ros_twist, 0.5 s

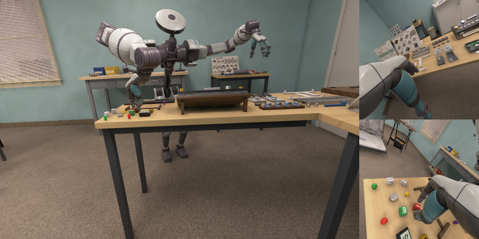R 782 -377 793, -4 -2 -100, -92 -38 5, 14, tips 21 34 153, 23 82 155, 9 55 93. L 520 572 1019, 0 0 -100, -100 0 0, 119, tips 22 14 152, 30 -130 154, 6 -130 154. Base. Camera 1595 -401 969, -91 27 -31, 30 95 -5

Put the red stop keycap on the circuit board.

right_twist: {linear: {x: 0.000, y: 0.000, z: 0.000}, angular: {x: 0.00, y: 0.00, z: 0.00}}
right_gripper: {position: 0.003}
right_thumb: {thumb_x: 0.000, thumb_y: 0.011, thumb_z: 0.000}
right_index: {index_x: 0.003, index_y: -0.011, index_z: 0.000}
right_middle: {middle_x: 0.000, middle_y: 0.000, middle_z: 0.000}
left_twist: {linear: {x: 0.000, y: 0.000, z: 0.000}, angular: {x: 0.00, y: 0.00, z: 0.00}}
left_gripper: {position: 0.119}
left_thumb: {thumb_x: 0.000, thumb_y: 0.000, thumb_z: 0.000}
left_index: {index_x: 0.000, index_y: 0.000, index_z: 0.000}
left_middle: {middle_x: 0.000, middle_y: 0.000, middle_z: 0.000}
cmd_vel: {linear: {x: 0.000, y: 0.000}, angular: {z: 0.000}}
